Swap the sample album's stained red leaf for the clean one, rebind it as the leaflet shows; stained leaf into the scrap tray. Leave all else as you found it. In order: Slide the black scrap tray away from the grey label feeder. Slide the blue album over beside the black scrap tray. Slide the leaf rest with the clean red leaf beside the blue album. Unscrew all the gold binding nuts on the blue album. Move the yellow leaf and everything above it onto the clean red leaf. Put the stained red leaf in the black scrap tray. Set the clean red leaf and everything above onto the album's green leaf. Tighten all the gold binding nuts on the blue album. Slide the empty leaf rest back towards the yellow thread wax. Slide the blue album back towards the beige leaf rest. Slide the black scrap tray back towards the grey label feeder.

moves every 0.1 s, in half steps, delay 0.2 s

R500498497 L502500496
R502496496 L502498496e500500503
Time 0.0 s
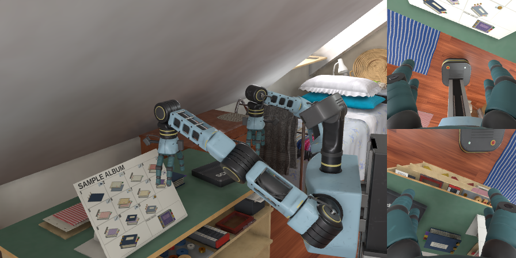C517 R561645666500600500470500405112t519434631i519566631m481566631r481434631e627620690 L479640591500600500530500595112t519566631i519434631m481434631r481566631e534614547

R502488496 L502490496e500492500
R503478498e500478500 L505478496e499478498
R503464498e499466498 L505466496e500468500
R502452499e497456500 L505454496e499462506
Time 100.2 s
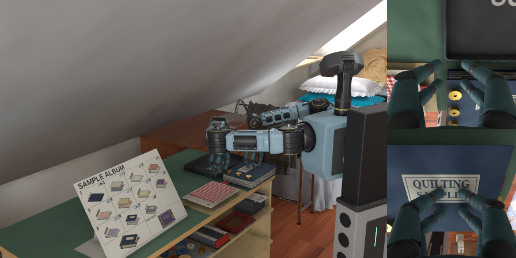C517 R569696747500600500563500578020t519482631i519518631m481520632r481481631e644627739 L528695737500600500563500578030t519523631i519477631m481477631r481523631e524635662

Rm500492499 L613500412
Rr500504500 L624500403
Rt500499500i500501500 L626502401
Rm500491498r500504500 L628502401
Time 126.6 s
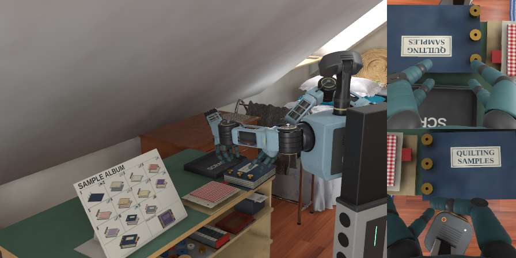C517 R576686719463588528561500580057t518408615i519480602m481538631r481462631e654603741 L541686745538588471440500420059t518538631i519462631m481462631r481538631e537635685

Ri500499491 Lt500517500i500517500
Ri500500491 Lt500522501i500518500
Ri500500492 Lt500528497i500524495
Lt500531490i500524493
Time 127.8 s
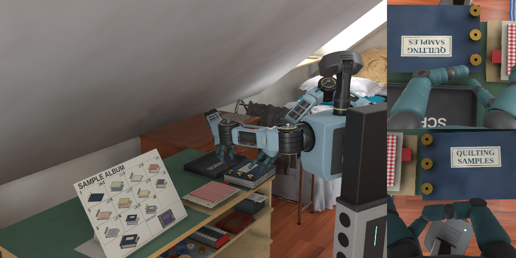C517 R576686719463588528561500580055t518408615i519479585m481538631r481462631e654603741 L541686745538588471440500420061t518592615i519515611m481462631r481538631e537635685

Li500502491
Li500501491
R502502498 L502500496i500501491
R500508496500498500500 L501508494i500500491
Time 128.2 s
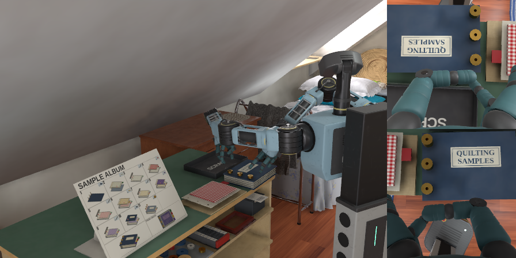C517 R576686719463588528561500580055t518408615i519479585m481538631r481462631e654603741 L541686745538588471440500420055t518592615i519521597m481462631r481538631e537635685

R497518494500496500500 L499518490500502500500i500500492
R495532493500494500500 L499532488500504500500
R495542493 L499542488
R496548496500496502500 L503550492
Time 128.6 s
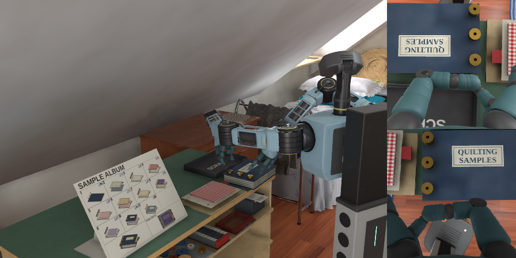C517 R575688718463588528560500580055t518408615i519479585m481538631r481462631e653604741 L541688744538588471439500420054t518592615i519521587m481462631r481538631e536635685

R498548498 L505550494
R498544500 L506544497
R500540500 L506538497
R500530500 L504528496
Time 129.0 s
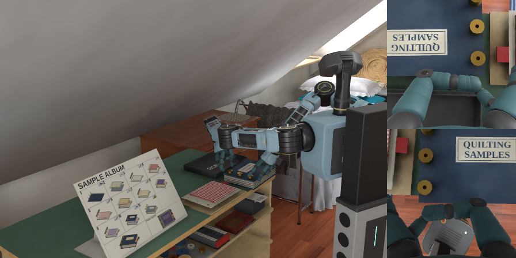C517 R574696718462588527558500581055t518408615i519479585m481538631r481462631e650608741 L541696743537588471438500421054t518592615i519521585m481462631r481538631e536639684

R502520500 L504518496502500502500
L502510496
L502502498
hold
